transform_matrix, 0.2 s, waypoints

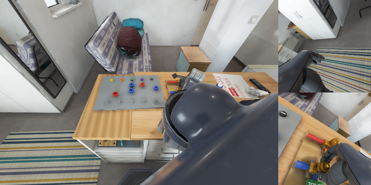R 257 -663 986, 0 1 -100, 52 -85 -1, 23, tips 14 28 124, 24 65 125, 6 67 125, -10 40 59, -21 40 54. L 422 329 1065, 0 0 -100, -100 0 0, 96, tips 15 12 123, 21 -106 124, 4 -106 125, -13 -107 122, -28 -104 102. Base. Head -45 48. Camera 88 -56 1550, 47 -47 -74, -71 -71 0
right matrix: 0.852 0.523 -0.002 0.257 0.523 -0.852 0.008 -0.663 0.002 -0.008 -1.000 0.986; gripper: 0.023; thumb: 0.014 0.028 0.124; index: 0.024 0.065 0.125; middle: 0.006 0.067 0.125; ring: -0.010 0.040 0.059; little: -0.021 0.040 0.054
left matrix: 0.000 -1.000 -0.003 0.422 -1.000 0.000 0.000 0.329 0.000 0.003 -1.000 1.065; gripper: 0.096; thumb: 0.015 0.012 0.123; index: 0.021 -0.106 0.124; middle: 0.004 -0.106 0.125; ring: -0.013 -0.107 0.122; little: -0.028 -0.104 0.102
base: 0.000 0.000 0.000
head: -0.784 0.837

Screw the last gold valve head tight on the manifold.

right matrix: 0.998 0.061 0.001 0.257 0.061 -0.998 0.008 -0.663 0.001 -0.008 -1.000 0.986; gripper: 0.008; thumb: 0.017 0.038 0.122; index: 0.023 0.062 0.124; middle: 0.006 0.063 0.123; ring: -0.010 0.041 0.056; little: -0.021 0.041 0.053
left matrix: 0.000 -1.000 -0.002 0.422 -1.000 0.000 0.001 0.329 -0.001 0.002 -1.000 1.065
